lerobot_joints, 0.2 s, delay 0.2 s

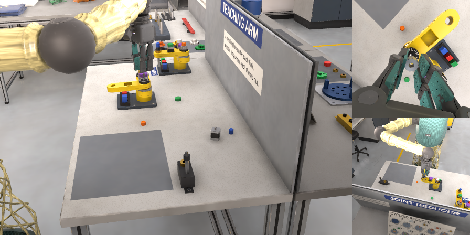R joints 96 23 89 97 -84 -91 -137, 725 64 195, 1 0 -100, -53 85 0, 23. Torso joints 661. Base. Camera 699 -1199 652, 9 88 -47, 99 -12 -2
{"j1.pos": 96.5, "j2.pos": 22.8, "j3.pos": 89.3, "j4.pos": 97.3, "j5.pos": -84.1, "j6.pos": -90.8, "j7.pos": -137.2, "grip.pos": 20, "t1.pos": 660.9, "forward.pos": 0.0, "left.pos": 0.0, "turn_left.pos": 0.0}

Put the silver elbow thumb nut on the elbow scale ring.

{"j1.pos": 96.1, "j2.pos": 22.9, "j3.pos": 88.7, "j4.pos": 97.4, "j5.pos": -84.5, "j6.pos": -90.0, "j7.pos": -137.2, "grip.pos": 13, "t1.pos": 661.0, "forward.pos": 0.2, "left.pos": 0.0, "turn_left.pos": 0.0}
